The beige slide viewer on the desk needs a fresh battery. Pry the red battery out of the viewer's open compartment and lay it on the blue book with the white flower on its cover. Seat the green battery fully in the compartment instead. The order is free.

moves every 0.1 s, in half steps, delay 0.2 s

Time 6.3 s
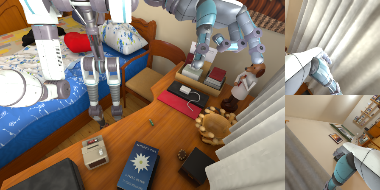C548 R400564273568502427431469435119t521486652i530630654m506630655e384660404 L545545317509551414401501490069t522506654i522387654m509446593e568470444

L477614521519508563500t500494499i502510486
L477612521519506563500t500492499i503509483
L470596517517506566500t500491498i501503492
L460578514513504565500t501490492i501502495
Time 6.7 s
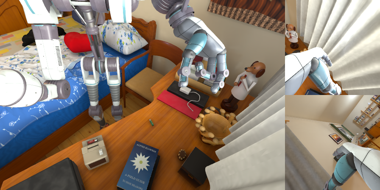C548 R400564273568502427431469435119t521486652i530630654m506630655e384660405 L540569321482559422408461491051t522496654i523402646m509446593e583488448

L448558509507502567500t502489484
L442542507505500567500t502489484i500501500
L437534506503498568500t500489498i501506498m500500498
L437530506503498568500t499503504i500500499m500499500
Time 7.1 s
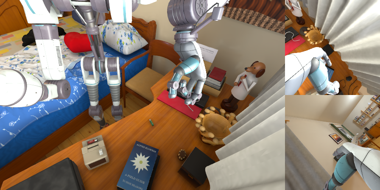C548 R400564273568502427431469435119t521486652i530630654m506630655e384660405 L530586324454550427436424488035t523482646i525407636m509446593e597514452

L438530504501496568500t500500495m500500501e520622517
L441524499501494566500t501502493m500500501e512580511
Re505502496 L450514494501490566500e505550509
L459512487503486566500t500500497e504544505
